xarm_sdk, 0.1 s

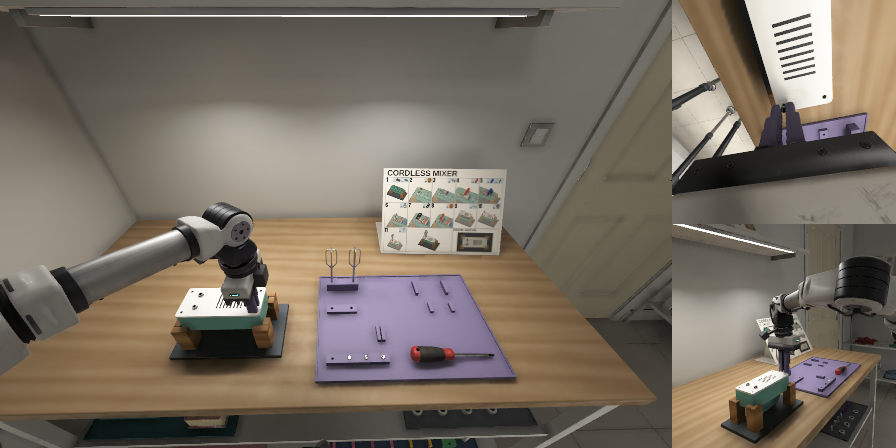R 637 76 151, 0 0 -100, 97 -22 0, 7. Base. Camera 254 -21 637, 78 -19 -60, -24 -97 0
arm.set_servo_cartesian([636.8, 75.8, 151.5, -179.8, 0.0, 77.1])
arm.set_gripper_position(57)
base.move(0.0, 0.0, 0.0)

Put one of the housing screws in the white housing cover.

arm.set_servo_cartesian([636.8, 75.7, 147.6, -179.9, -0.4, 77.1])
arm.set_gripper_position(0)
